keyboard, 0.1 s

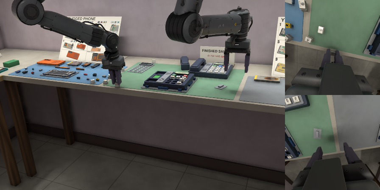R 374 393 1213, 0 100 1, 91 0 -42, 71. L -150 467 1345, 6 99 15, 93 0 -37, 17. Base. Camera 494, -2 38 93, 100 6 0

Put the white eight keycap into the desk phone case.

L> d6 r13 s1 x4
